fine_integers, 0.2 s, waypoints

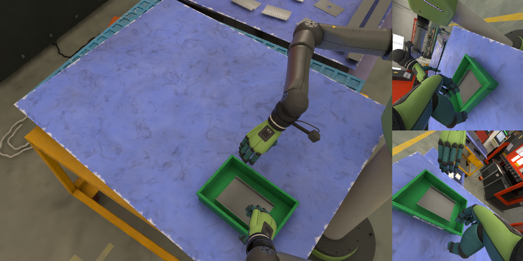R 544 120 1071, 2 -15 -99, 72 69 -9, 52, tips 15 15 125, 20 80 126, 4 83 126, -13 86 122, -28 87 109. L 574 360 1069, 39 -28 -88, 57 82 0, 48, tips 15 -16 124, 19 -78 125, 4 -79 126, -12 -76 122, -29 -79 110. Camera 688 665 1995, 6 -56 -83, -100 -9 -1
54386,11968,107087,12014,28132,-1964,5169,1489,1482,12454,2042,7974,12587,392,8328,12565,-1261,8624,12173,-2825,8662,10931,57378,35998,106878,7962,25368,-2069,4785,1471,-1552,12436,1878,-7782,12544,433,-7891,12556,-1240,-7606,12201,-2865,-7886,11022

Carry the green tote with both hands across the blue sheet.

48578,9464,112087,10958,25663,-2344,6137,1491,1006,12447,2044,8378,12579,389,8550,12516,-1236,8529,12146,-2707,8635,10919,58358,42106,111878,7930,25398,-2159,5889,1473,-960,12441,2014,-8406,12552,371,-8384,12551,-1229,-8521,12180,-2770,-8713,10919
